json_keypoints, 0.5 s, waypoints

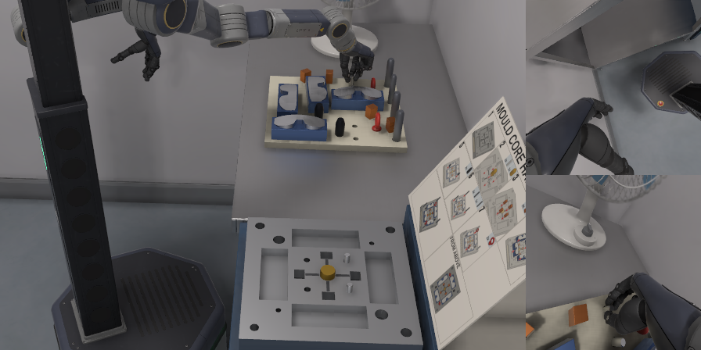R 686 21 44, 0 0 -100, 94 35 0, 7, tips 15 34 124, 24 56 126, 6 56 125, -10 40 66, -21 39 59. L 116 258 63, -67 14 -73, -75 -9 66, 96, tips 15 12 123, 21 -106 124, 4 -106 125, -13 -107 122, -28 -104 102. Base. Camera -243 -1524 1087, 31 72 -62, 92 -39 1
{"right": {"points": [685.4, 21.5, 164.0, 673.1, 16.2, 44.0, 698.6, 25.7, 44.1], "thumb": [15.4, 33.9, 124.1], "index": [23.7, 56.5, 125.6], "middle": [6.1, 55.8, 125.4], "ring": [-9.8, 40.1, 66.4], "little": [-21.3, 39.3, 59.3]}, "left": {"points": [196.4, 242.0, 150.7, 73.2, 253.1, 101.0, 159.6, 263.6, 24.4], "thumb": [15.1, 12.0, 123.1], "index": [21.1, -105.7, 124.2], "middle": [4.0, -106.2, 125.3], "ring": [-12.5, -106.9, 121.5], "little": [-28.1, -104.4, 102.2]}, "base": [0.0, 0.0, 0.000]}

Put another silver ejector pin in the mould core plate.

{"right": {"points": [685.4, 21.5, 164.0, 676.4, 17.4, 44.0, 695.2, 24.4, 44.1], "thumb": [16.4, 49.0, 119.4], "index": [22.8, 49.4, 122.7], "middle": [6.2, 49.2, 122.8], "ring": [-9.8, 40.1, 63.4], "little": [-21.3, 39.3, 57.3]}, "left": {"points": [196.3, 241.9, 150.7, 73.2, 253.1, 101.0, 159.7, 263.7, 24.4]}, "base": [0.1, 0.0, 0.000]}
